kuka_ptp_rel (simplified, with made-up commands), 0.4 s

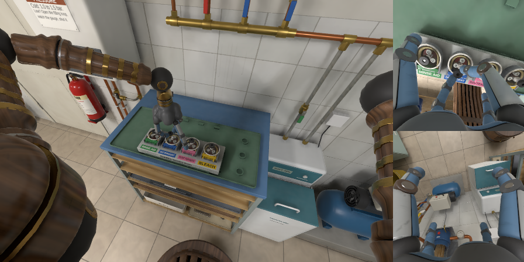R joints 1 96 83 95 -96 -96 -130, 517 -705 259, 0 0 -100, 84 54 0, 195, tips 0 -110 179, 109 0 179, 0 109 179, -109 0 179. L joints 62 107 -108 123 -85 66 27, 563 306 114, 0 0 -100, 87 -50 0, 19, tips 0 18 178, 116 0 177, 1 -20 178, -116 0 177. Torso joints 348. Base. Camera 112 24 710, 63 21 -75, 32 -95 0

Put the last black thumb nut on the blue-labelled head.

L: PTP_REL {A1 -0.89, A2 -0.28, A3 -0.27, A4 -0.19, A5 -0.33, A6 -0.06, A7 0.77}
L: GRIP(3.5)
